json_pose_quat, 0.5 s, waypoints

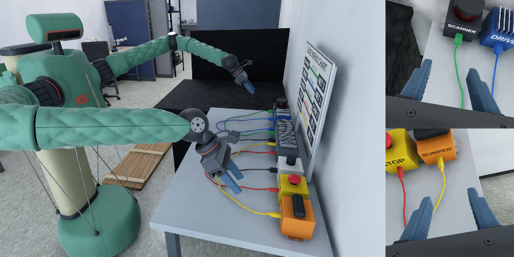R 949 -422 149, 59 0 -81, 0 -100 0, 50. L 956 408 148, 65 0 -76, 0 -100 1, 50. Base. Camera 979 -941 586, -25 85 -46, 96 26 -4
{"right": {"position": [0.949, -0.422, 0.149], "rotation": [0.000, 0.950, 0.000, 0.312], "gripper": 0.050}, "left": {"position": [0.956, 0.408, 0.148], "rotation": [0.003, 0.938, 0.001, 0.347], "gripper": 0.050}, "base": [0.000, 0.000, 0.000]}

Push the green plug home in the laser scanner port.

{"done": true}
